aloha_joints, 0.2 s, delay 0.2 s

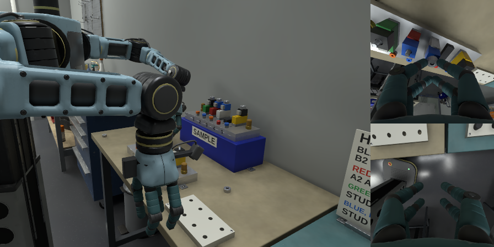R joints 94 109 -106 133 -99 82 -81, 297 -403 991, 0 0 -100, 28 -96 0, 32, tips 19 -24 131, 19 24 131, -19 24 131, -19 -24 131. L joints 88 41 -104 108 -75 69 14, 377 79 970, -27 -25 -93, 69 -73 0, 15, tips 19 15 130, 19 -16 131, -19 -6 127, -19 7 127. Torso joints 781. Base. Camera 264 -788 1288, 20 93 -30, 98 -21 2
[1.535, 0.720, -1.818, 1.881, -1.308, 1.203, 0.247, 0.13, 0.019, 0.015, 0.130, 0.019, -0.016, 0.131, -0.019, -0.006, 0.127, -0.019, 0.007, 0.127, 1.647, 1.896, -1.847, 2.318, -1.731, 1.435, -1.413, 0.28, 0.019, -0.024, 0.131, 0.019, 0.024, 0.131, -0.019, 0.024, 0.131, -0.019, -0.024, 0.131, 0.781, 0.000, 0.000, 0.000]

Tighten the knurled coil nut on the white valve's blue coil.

[1.555, 0.467, -1.832, 1.714, -1.330, 1.552, -0.723, 0.00, 0.018, 0.005, 0.126, 0.019, 0.000, 0.125, -0.019, -0.002, 0.125, -0.019, 0.002, 0.125, 1.648, 1.904, -1.843, 2.324, -1.729, 1.439, -1.416, 0.28, 0.019, -0.024, 0.131, 0.019, 0.024, 0.131, -0.019, 0.023, 0.131, -0.019, -0.024, 0.131, 0.780, 0.000, 0.000, 0.000]
